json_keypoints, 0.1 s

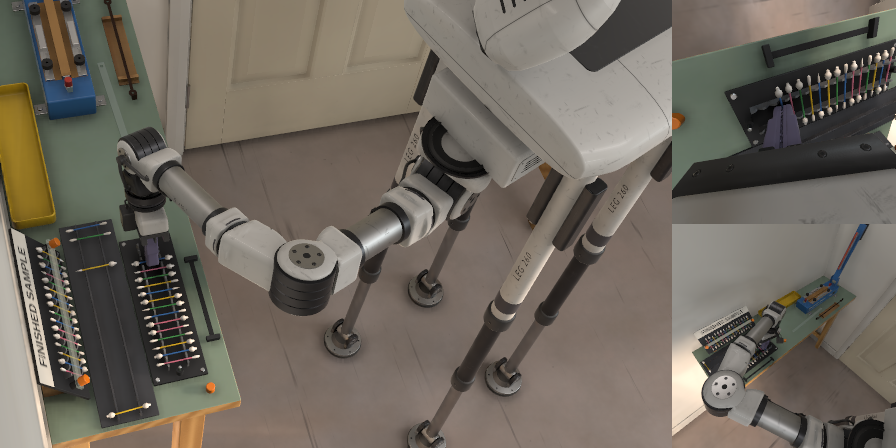R 664 -242 830, 12 31 -94, 33 88 34, 1. Camera 1195 551 2441, -44 -34 -83, -77 62 15
{"arm": {"points": [650.0, -280.2, 942.6, 660.9, -251.8, 826.0, 667.9, -233.1, 833.2]}}

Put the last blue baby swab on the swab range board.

{"arm": {"points": [649.8, -280.0, 938.6, 661.0, -251.5, 822.2, 667.7, -233.4, 829.1]}}
